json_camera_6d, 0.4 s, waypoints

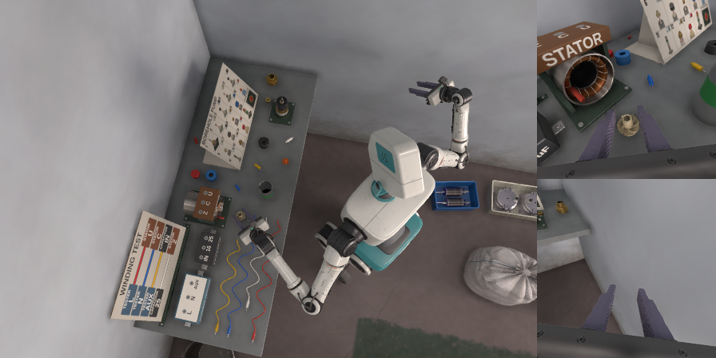R 679 -423 1915, -44 -34 83, 76 -63 15, 41. L -133 163 1917, -47 -44 76, 79 -60 14, 42. Base. Camera 1912, -4 -28 -96
{"right": {"position": [0.679, -0.423, 1.915], "rotation": [-0.476, -0.697, -0.537, 0.759, -0.634, 0.149], "gripper": 0.041}, "left": {"position": [-0.133, 0.163, 1.917], "rotation": [-0.394, -0.670, -0.630, 0.789, -0.597, 0.141], "gripper": 0.042}, "base": [0.000, 0.000, 0.000]}

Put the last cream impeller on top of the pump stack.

{"right": {"position": [0.679, -0.423, 1.915], "rotation": [-0.473, -0.702, -0.532, 0.763, -0.629, 0.152], "gripper": 0.041}, "left": {"position": [-0.132, 0.164, 1.921], "rotation": [-0.391, -0.669, -0.632, 0.793, -0.594, 0.138], "gripper": 0.014}, "base": [0.000, 0.000, -0.001]}
